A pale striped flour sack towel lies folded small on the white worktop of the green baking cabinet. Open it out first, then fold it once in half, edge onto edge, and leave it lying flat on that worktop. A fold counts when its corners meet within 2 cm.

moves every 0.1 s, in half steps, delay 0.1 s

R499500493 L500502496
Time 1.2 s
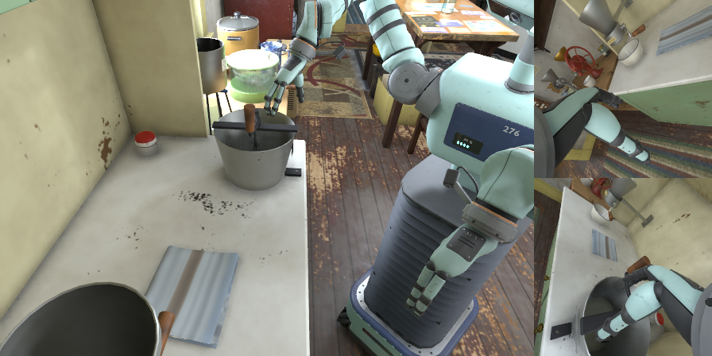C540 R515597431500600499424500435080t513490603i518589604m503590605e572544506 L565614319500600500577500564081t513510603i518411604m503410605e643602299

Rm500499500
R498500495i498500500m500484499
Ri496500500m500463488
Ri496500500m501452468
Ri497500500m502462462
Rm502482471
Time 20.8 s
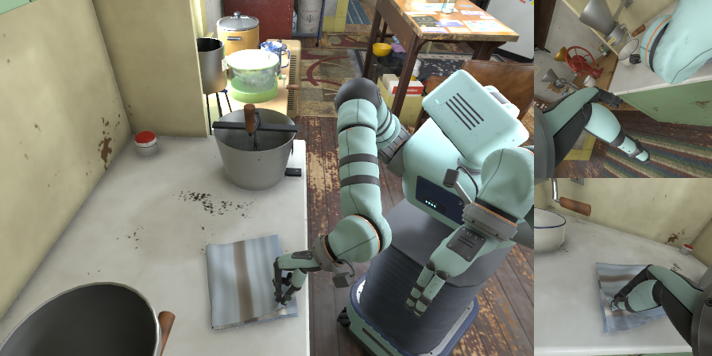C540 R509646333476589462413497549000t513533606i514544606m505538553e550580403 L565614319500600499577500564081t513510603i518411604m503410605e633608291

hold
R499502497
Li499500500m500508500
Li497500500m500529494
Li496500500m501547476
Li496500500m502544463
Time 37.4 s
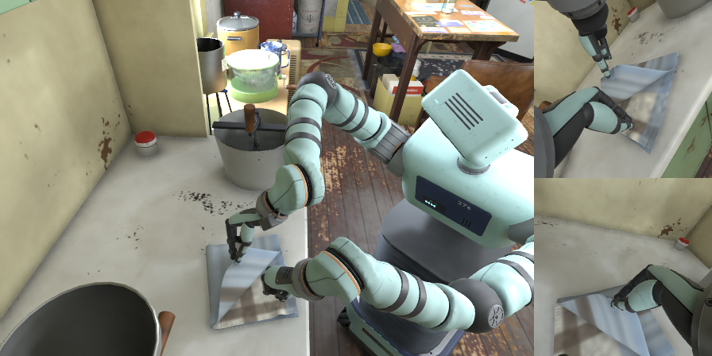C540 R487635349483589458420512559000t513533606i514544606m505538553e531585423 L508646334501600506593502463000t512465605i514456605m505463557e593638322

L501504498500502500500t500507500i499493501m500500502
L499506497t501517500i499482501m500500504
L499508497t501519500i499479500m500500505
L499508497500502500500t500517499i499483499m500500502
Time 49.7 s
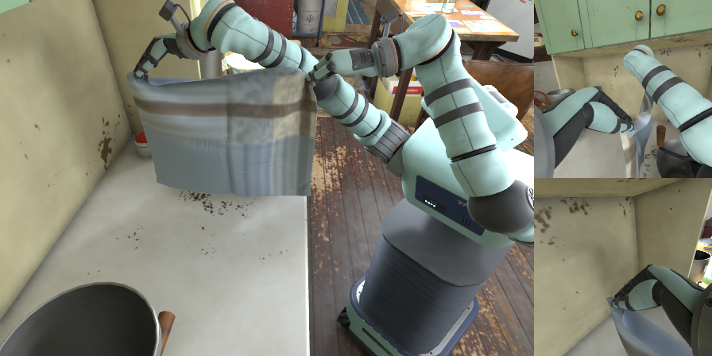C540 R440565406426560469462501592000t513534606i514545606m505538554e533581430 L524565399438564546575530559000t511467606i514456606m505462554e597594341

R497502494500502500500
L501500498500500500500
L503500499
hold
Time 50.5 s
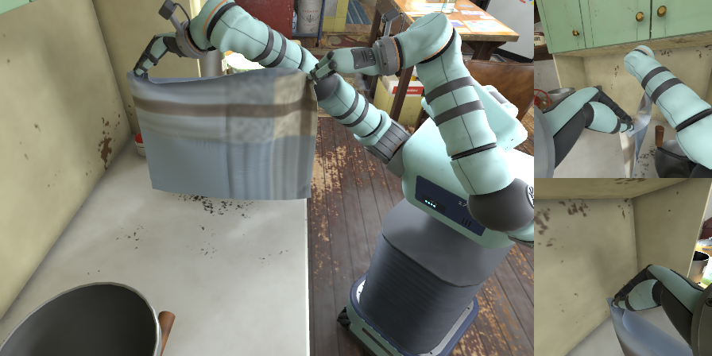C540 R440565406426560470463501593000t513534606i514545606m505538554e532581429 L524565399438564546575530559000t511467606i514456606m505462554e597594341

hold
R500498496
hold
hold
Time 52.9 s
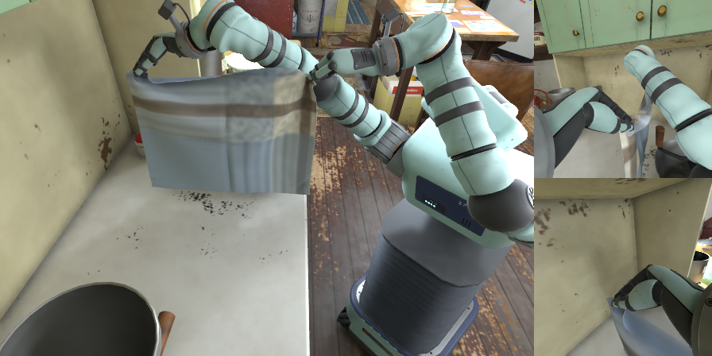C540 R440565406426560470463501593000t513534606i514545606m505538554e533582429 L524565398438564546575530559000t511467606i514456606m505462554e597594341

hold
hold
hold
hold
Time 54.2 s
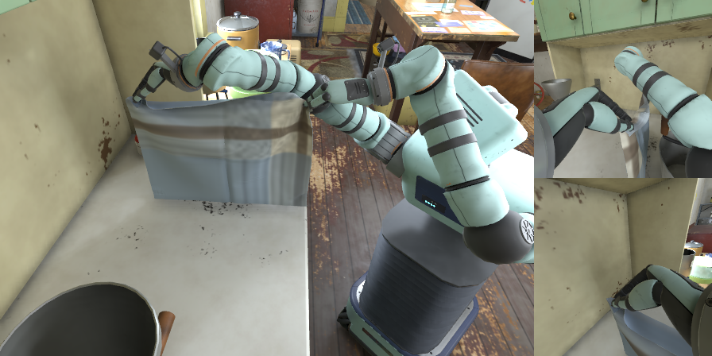C540 R437578400422561484476494597000t513534606i514545606m505538554e530586424 L522578392442564551578526557000t511467606i514456606m505462554e595603333

R495550431495502509500 L496552432506506494500
R493552430497496505500 L494554428506506494500
R491556429498490504500 L490556426505508496500
R491560433499488502500 L490558431505508496500
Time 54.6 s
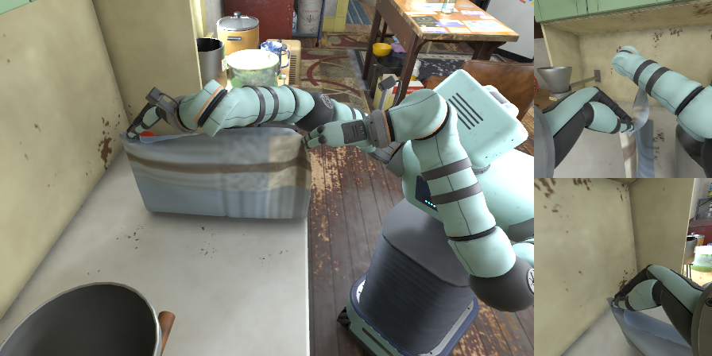C540 R436591383419556481475496597000t513534606i514545606m505538554e529595413 L521591376448563557582521553000t511467606i514456606m505462554e597620317

R492560436502486501500 L494560433506508494500
R495560435502484501500 L494562433506508494500
R495560434502482501500e494520490 L494562433505506496500
R495560435502484501500 L494562433505506496500
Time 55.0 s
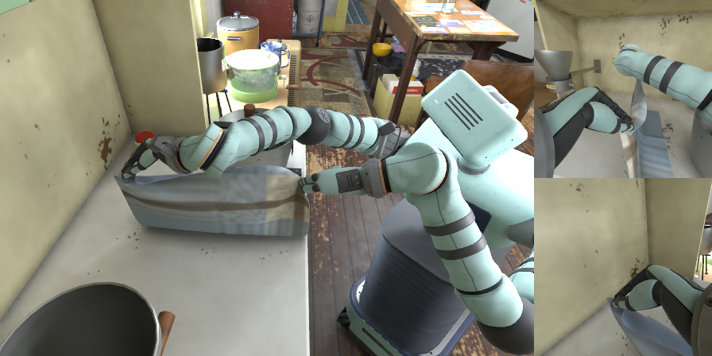C540 R435605369421556473464494593000t513534606i514545606m505538554e528600409 L520605362453563562586516549000t511467606i514456606m505462554e602634308

R494562437502484501500 L493562434505508496500
R493560439500482500500 L494560437505508496500
R494560444500482500500 L495560443505506496500
R496558450499480502500 L497558448505506496500
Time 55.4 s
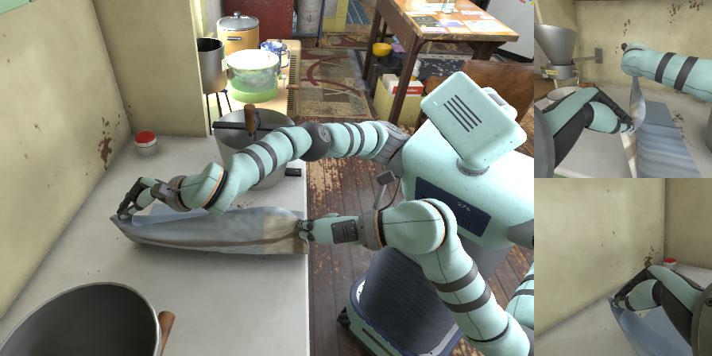C540 R434617357425555464453494588000t513534606i514545606m505538554e528606404 L519617350458562566589512545000t511467606i514456606m505462554e606643304

R496556457496478503500 L498556453506508494500
R497556460495480502500 L498558453506508494500
R496558457496480503500 L498558453505506496500
R497560455496478503500 L497558452506506497500
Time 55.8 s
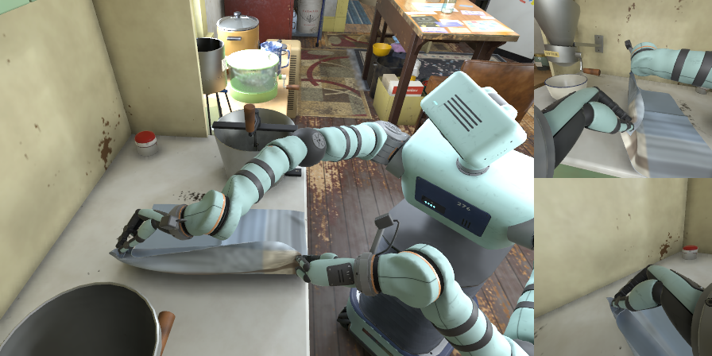C540 R433631346431553450439495579000t513534606i514545606m505538554e526612404 L518631339465561571592507540000t511467606i514456606m505462554e612654301

R496556457495478502500 L496558454506508497500
R495556459495478502500 L496558457505508496500
R496558457496478503500 L497558455505506496500
R496558457496480503500 L498558453505506496500
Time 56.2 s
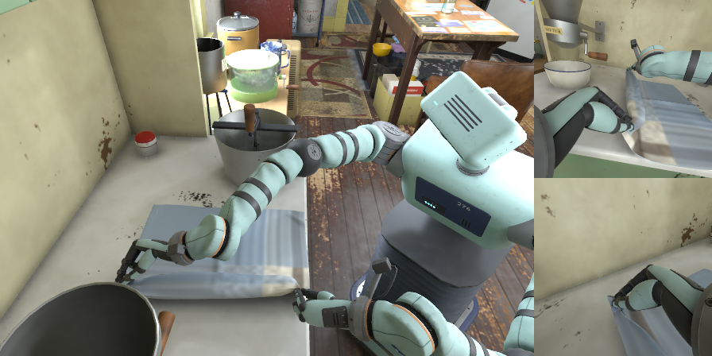C540 R433642338438550439428496569000t513534606i514545606m505538554e524617404 L518642330470559575594503535000t511467606i514456606m505462554e614659300

R496552461496480503500 L498554458505506496500e499518513
R497532476496488503500 L498532474
L500512491
hold
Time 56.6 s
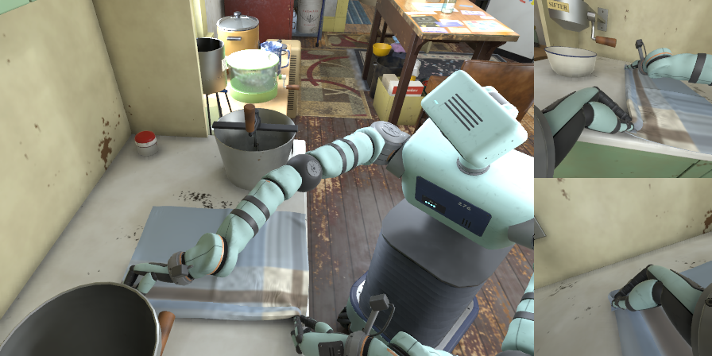C540 R432651332445547431421497561000t513534606i514545606m505538554e525626400 L518651324474557578595500532000t511467606i514456606m505462554e616664302

hold
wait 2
L500500500
R500502500 L499500502500502500500
hold
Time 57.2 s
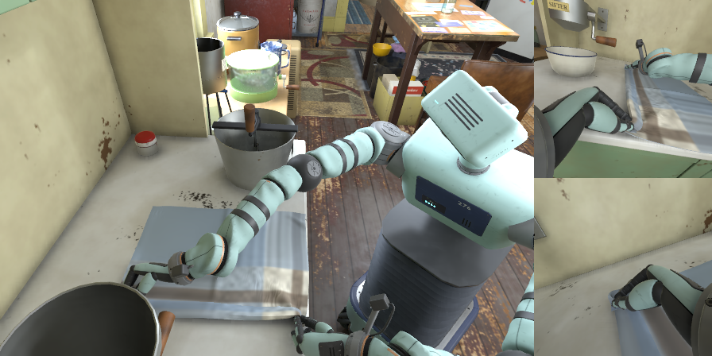C540 R433651332445547431421497561000t513534606i514545606m505538554e525626400 L518651324474557578595500532000t511467606i514456606m505462554e616664301

L499500497
hold
hold
hold
R499470497500502504500 L501470498498498499500
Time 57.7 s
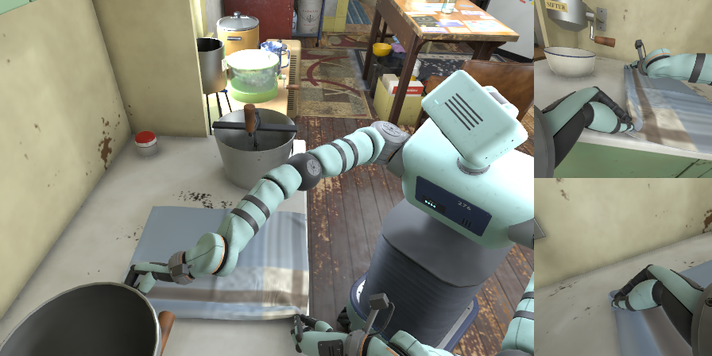C540 R433651332445547431421497561000t513534606i514545606m505538554e525625401 L518651324474557578595500531000t511467606i514456606m505462554e616663302

R501438498498506508500 L500438500496498498500
R502428501498506508500 L502428501496500498500
R502430501498506508500 L502430501496500498500
R500432500497504510500 L499430502496498498500
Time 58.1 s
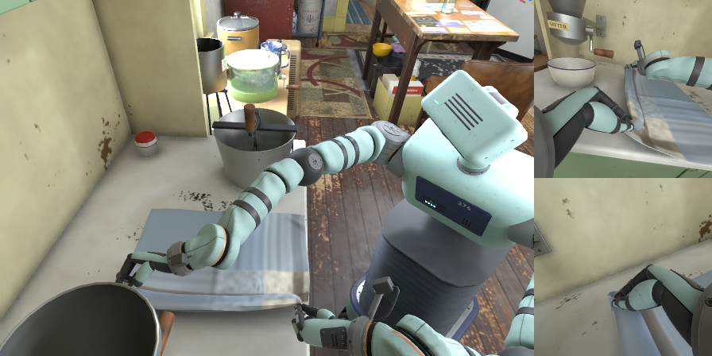C540 R433640332441543432423494564000t513534606i514545606m505538554e526621401 L518640325475559576595500532000t511467606i514456606m505462554e614656300

R499432502499500511500 L498428504496498500500
R498430504499498511500 L498428504496498500500
R498430504498498512500 L500428504495500497500
R499430502498498512500 L500428504495500497500
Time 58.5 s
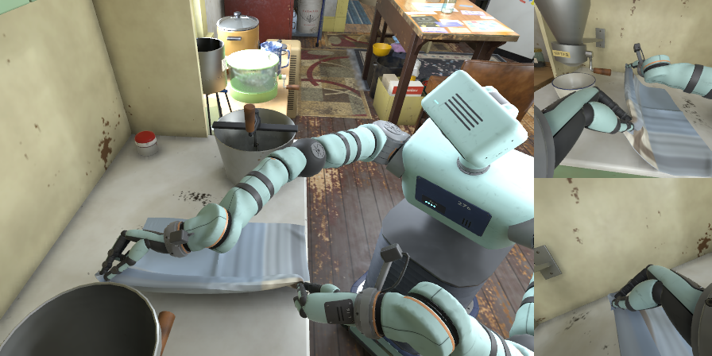C540 R432622334436537432425489565000t513534606i514545606m505538554e526613402 L517622326475563574594500533000t511467606i514456606m505462554e609639301

R499430502499498511500 L500430504496498500500
R498430504499498511500 L500430504496498500500
R499438502499498511500 L499436502496498500500
R499472497 L499472497496498498500
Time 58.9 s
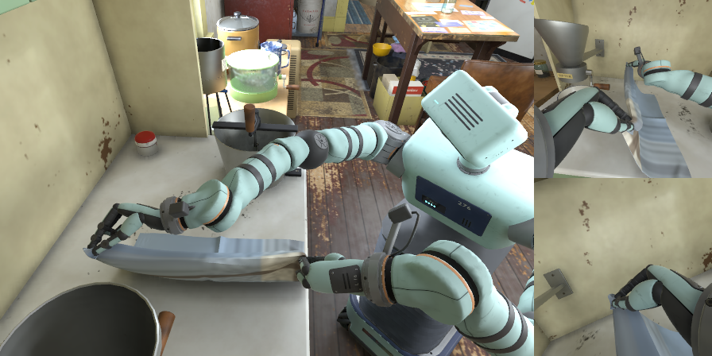C540 R432606335435531431425483564000t513534606i514545606m505538554e528609402 L517605327475566571594500533000t511467606i514456606m505462554e606625304

R499516490499498497500 L499516493496498498500
R497550485498498492500e492510507 L499550486496500500500
R498568483497498489500e491512509 L500568484496500500500
R500574484495496488500 L502574485496498498500
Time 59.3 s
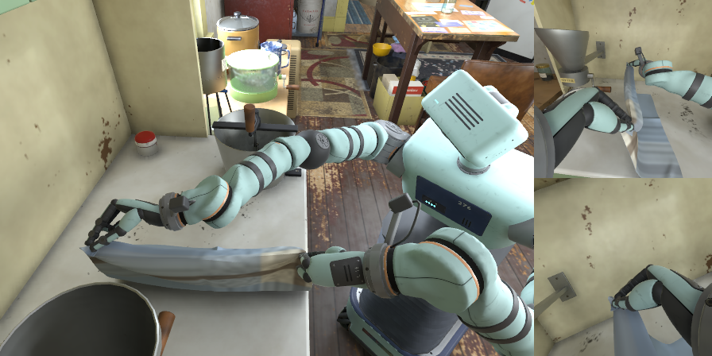C540 R432609334436530430424485563000t513534606i514545606m505538554e528611402 L517608326475568569594500534000t511467606i514456606m505462554e607628303

R501570487495496488500 L503570486495500497500
R500544491498498492500 L503544490
R501514494
hold
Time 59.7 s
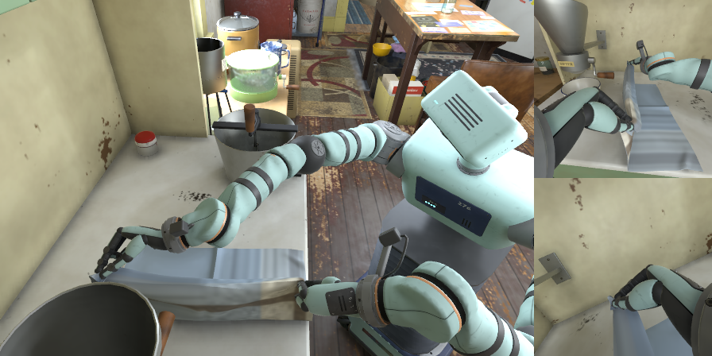C540 R432622332440533427421493562000t513534606i514545606m505538554e526614403 L517622324475571566594500534000t511467606i514456606m505462554e610638300

L501502498
R499502497
hold
hold
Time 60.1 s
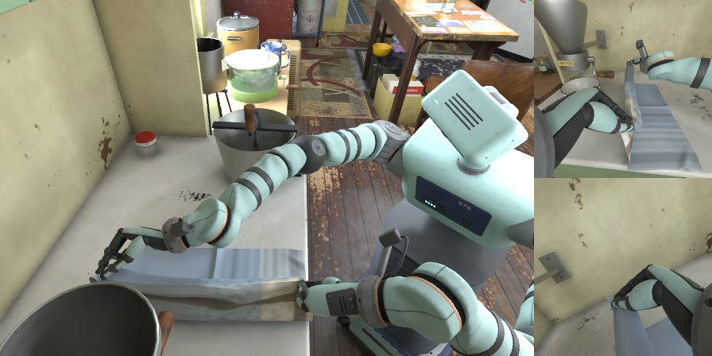C540 R433622332440533427421493561000t513534606i514545606m505538554e526614403 L518622324476571566594500534000t511467606i514456606m505462554e610638300

hold
hold
hold
R500508516507512495500 L501508519499498497500
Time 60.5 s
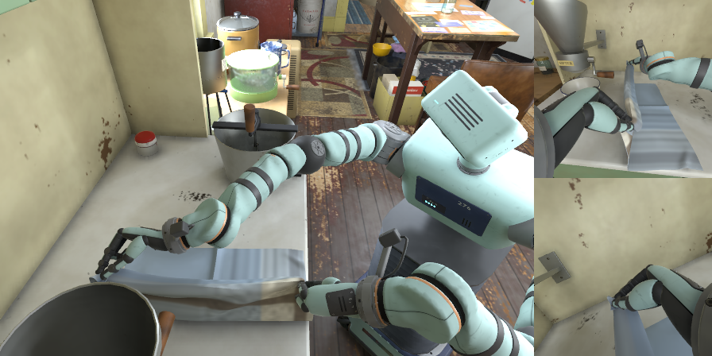C540 R433622332440533427421493561000t513534606i514545606m505538554e526614403 L518622324476571566594500534000t511467606i514456606m505462554e610638300

R501514535516526493500 L500516541497498494500
R502514542516530491500 L500518550495498493500
R500514541516530491500 L500516550495498493500
R501518539517530489500 L500520550495498493500e479500522
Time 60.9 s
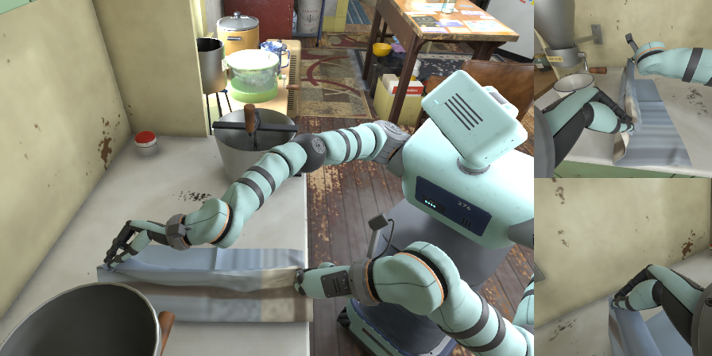C540 R432625340431543443433491574000t513534606i514545606m505538554e526613403 L518625333478574564593497536000t511467606i514456606m505462554e609638301

R503524540516528488500 L500524550498498492500
R500530546514524487500 L501530553498498492500
R499534547513522484500 L500536557495498493500
R499538547511520483500 L500540555495498493500
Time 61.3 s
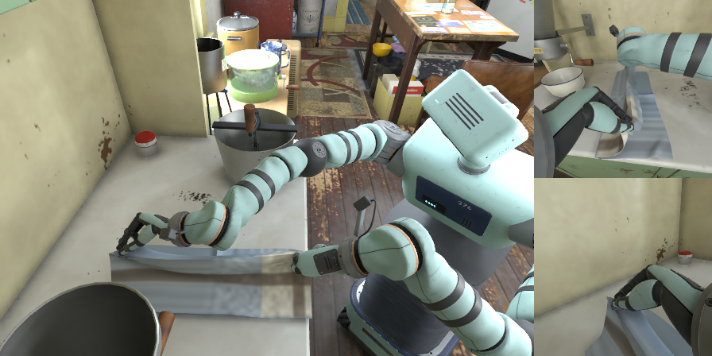C540 R433632353426557465449487585000t513534606i514545606m505538554e526616401 L518632347481578560592493538000t511467606i514456606m505462554e605640305

R498540545511520483500 L501542553497500494500
R498542540510518485500 L500544546497500494500
R501540532509514489500 L500542534497498494500
R499526518505508491500 L501524519498498495500
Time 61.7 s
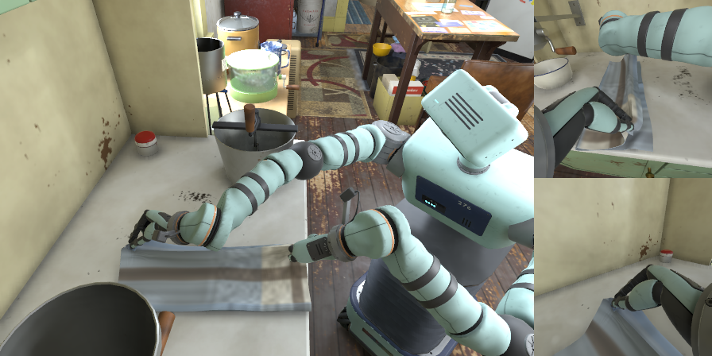C540 R432641363429567479459485590000t513534606i514545606m505538554e525619403 L518642358485580558591489539000t511467606i514456606m505462554e603643308

L500508504499500497500
R502500496
hold
L502500496
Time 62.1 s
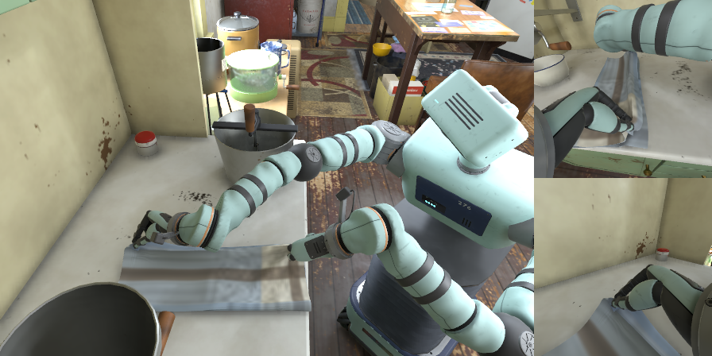C540 R432642364430569480460486591000t513534606i514545606m505538554e525619402 L518642359485581557591488540000t511467606i514457606m505462554e602642308

hold
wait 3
R499478472494490511500 L499476470503500504500
R499454447488480518500 L498452442504502505500
R500444438485478519500 L500444434504502505500
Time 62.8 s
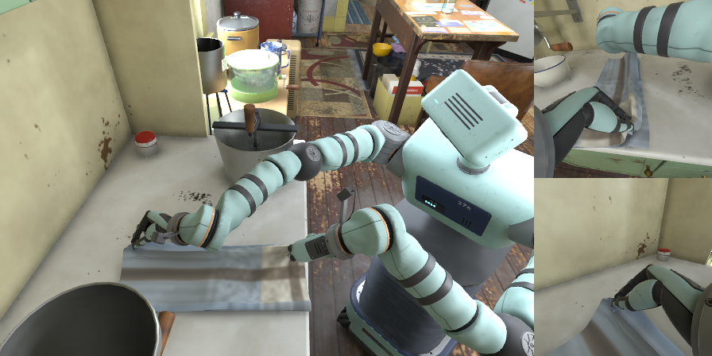C540 R432640361429566476457486589000t513534606i514545606m505538554e525618403 L517640356485580558591489540000t511467606i514457606m505462554e603642307

R498448437485478519500 L500446434503502506500
R497456439485474519500e505482498 L499454436503502506500
R497466443484472516500e497480510 L499464440504502505500
R498474449484470512500 L500472445503502506500
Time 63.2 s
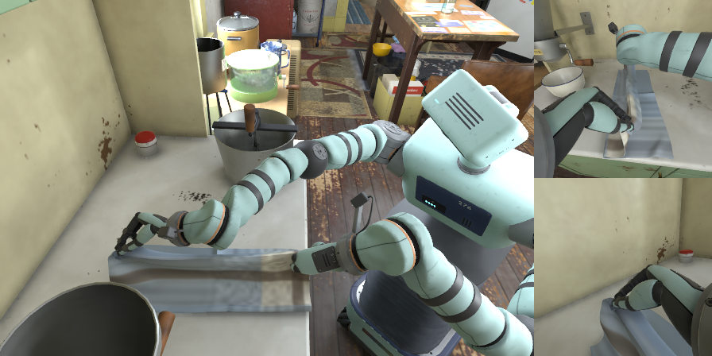C540 R432628347426551456444489582000t513534606i514545606m505538554e527615400 L517628342483578560592492537000t511467606i514456606m505462554e606636304

R497480451484468512500 L501478448505502507500
R496484450484468512500 L502482446506502506500
R497486452485470510500 L501486448504502505500
R498492471490480506500 L499492468
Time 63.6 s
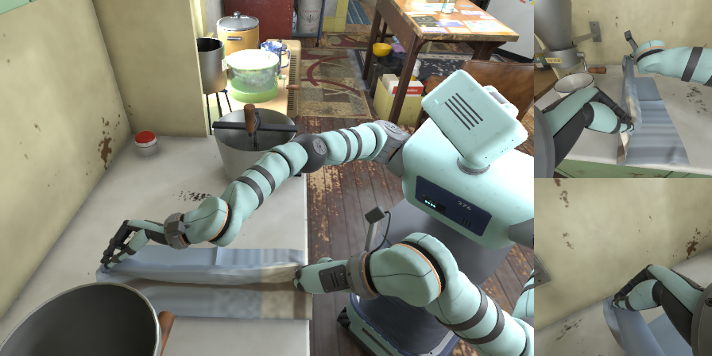C540 R432623336435538435427492568000t513534606i514545606m505538554e527613402 L517622331480575563593495536000t511467606i514456606m505462554e608634302

R499498490
hold
R499502497
hold
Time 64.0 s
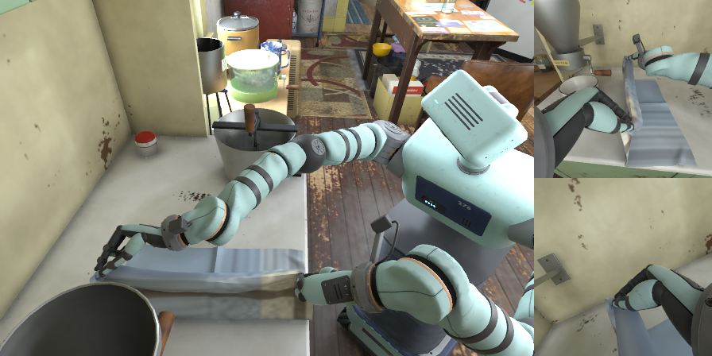C540 R432621332440533427422493562000t513534606i514545606m505538554e526614403 L517621327480574564594495535000t511467606i514456606m505462554e608634302

hold
hold
hold
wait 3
R499520518508512493500 L500522516497500496500
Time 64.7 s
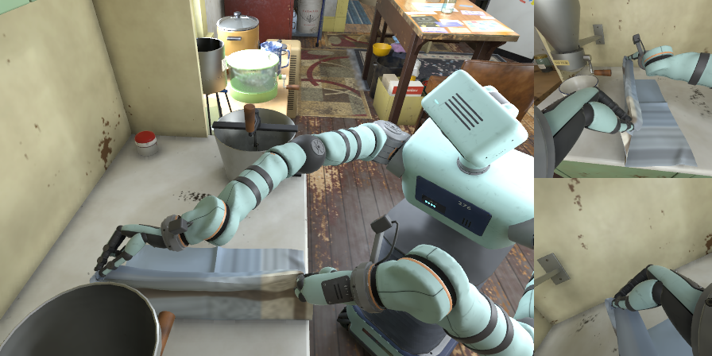C540 R432621332440533427422493562000t513534606i514545606m505538554e526614403 L517621327480574564594495535000t511467606i514456606m505462554e608634302

R501540539516526488500 L499542536495498493500
R500546546519530486500 L499546543495496493500
R500546546519530486500 L500546541495496493500
R501546544519528486500 L499546543496498491500
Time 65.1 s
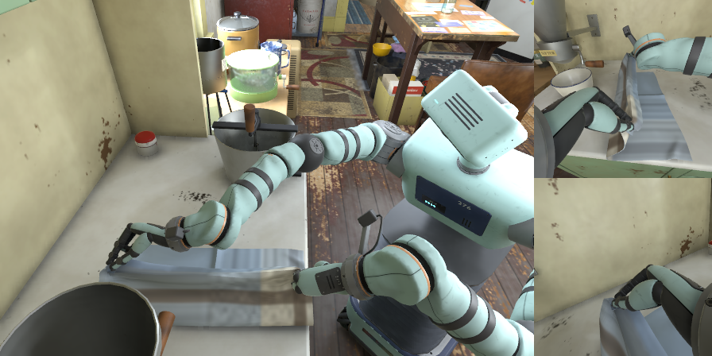C540 R432631343431548446435491576000t513534606i514545606m505538554e525615404 L517631336482578560592492538000t511467606i514456606m505462554e607638302

R501544544518526485500 L499544547494498490500
R500542546514524483500 L499544547493496492500e478514524
R499542543512522482500 L500542546495496493500
R500540541513520484500 L500542546496498491500
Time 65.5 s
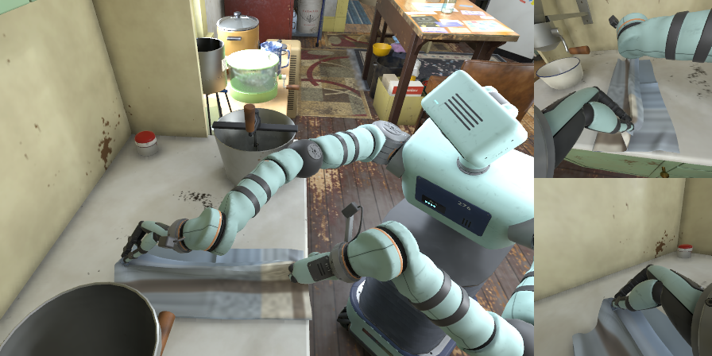C540 R432640353429560463447490584000t513534606i514545606m505538554e525617403 L517640346486581557591488540000t511467606i514457606m505462554e605641305

R500536537512518486500 L501538539496498491500
R499522522508512490500 L501522523
R502508505 L500508504498500499500
hold
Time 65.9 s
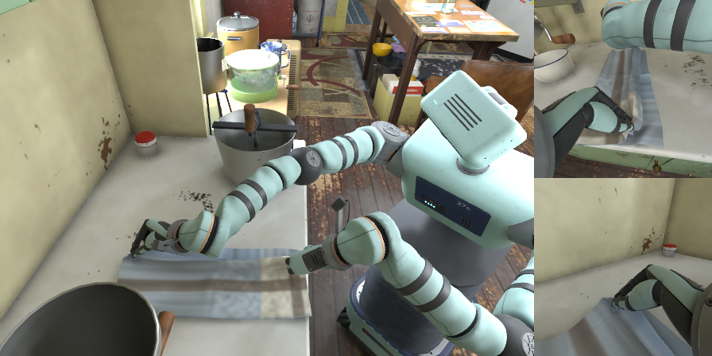C540 R432646360432569475455488589000t513534606i514545606m505538554e525622402 L517646353489583554590485542000t511467606i514457606m505462554e603643308

hold
hold
R499504502501502498500 L500502504506506489500
R501504507503504499500 L499502513509512480500
